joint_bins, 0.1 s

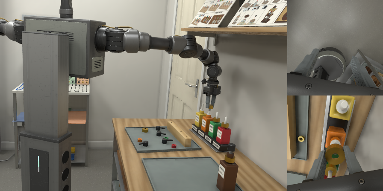R joints 93 60 -125 41 -69 25 -159, 464 -723 203, -1 0 -100, 82 -58 0, 36. L joints 102 69 -115 109 -76 0 -6, 427 484 234, 0 0 -100, 70 -72 0, 68. Torso joints 870. Base. Camera -1164 -762 598, 94 26 -22, 29 -96 7

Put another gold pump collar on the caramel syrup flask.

123 127 129 127 132 129 130 0 128 128 128 128 128 128 128 157 128 128 128 128
